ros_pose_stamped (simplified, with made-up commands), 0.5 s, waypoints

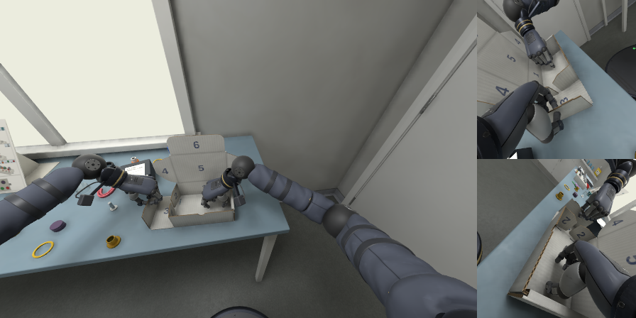R 490 44 17, 8 0 -100, 2 100 0, 28, tips 14 16 124, 15 75 125, 6 44 73, -10 40 65, -21 39 58. L 499 269 49, 0 0 -100, -11 99 0, 0, tips 17 -35 106, 20 -49 105, 6 -46 64, -10 -42 56, -22 -41 51. Base. Camera 132 -9 551, 76 -8 -65, -10 -99 0
right_pose: {position: {x: 0.4902, y: 0.0443, z: 0.0171}, orientation: {x: 0.012, y: 0.999, z: -0.001, w: 0.039}}
right_gripper: {position: 0.0283}
right_thumb: {thumb_x: 0.0143, thumb_y: 0.0159, thumb_z: 0.1238}
right_index: {index_x: 0.0146, index_y: 0.0748, index_z: 0.1246}
right_middle: {middle_x: 0.0061, middle_y: 0.0436, middle_z: 0.0730}
right_ring: {ring_x: -0.0098, ring_y: 0.0405, ring_z: 0.0649}
right_little: {little_x: -0.0210, little_y: 0.0390, little_z: 0.0584}
left_pose: {position: {x: 0.4985, y: 0.2690, z: 0.0492}, orientation: {x: -0.057, y: 0.998, z: 0.001, w: 0.000}}
left_gripper: {position: 0.0000}
left_thumb: {thumb_x: 0.0172, thumb_y: -0.0349, thumb_z: 0.1064}
left_index: {index_x: 0.0199, index_y: -0.0491, index_z: 0.1052}
left_middle: {middle_x: 0.0065, middle_y: -0.0458, middle_z: 0.0641}
left_ring: {ring_x: -0.0102, ring_y: -0.0420, ring_z: 0.0564}
left_little: {little_x: -0.0217, little_y: -0.0410, little_z: 0.0511}
base: {forward: 0.0000, left: 0.0000, turn_left: 0.000}

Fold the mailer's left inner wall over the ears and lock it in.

right_pose: {position: {x: 0.4905, y: 0.0409, z: 0.0032}, orientation: {x: 0.012, y: 0.999, z: -0.013, w: 0.034}}
right_gripper: {position: 0.0297}
right_thumb: {thumb_x: 0.0147, thumb_y: 0.0155, thumb_z: 0.1240}
right_index: {index_x: 0.0146, index_y: 0.0773, index_z: 0.1255}
right_middle: {middle_x: 0.0061, middle_y: 0.0437, middle_z: 0.0725}
right_ring: {ring_x: -0.0098, ring_y: 0.0406, ring_z: 0.0644}
right_little: {little_x: -0.0207, little_y: 0.0391, little_z: 0.0584}
left_pose: {position: {x: 0.4979, y: 0.2661, z: 0.0662}, orientation: {x: -0.056, y: 0.998, z: -0.001, w: 0.008}}
left_thumb: {thumb_x: 0.0194, thumb_y: -0.0501, thumb_z: 0.0970}
left_index: {index_x: 0.0220, index_y: -0.0398, index_z: 0.0991}
left_middle: {middle_x: 0.0064, middle_y: -0.0462, middle_z: 0.0644}
left_ring: {ring_x: -0.0105, ring_y: -0.0416, ring_z: 0.0568}
left_little: {little_x: -0.0213, little_y: -0.0409, little_z: 0.0510}
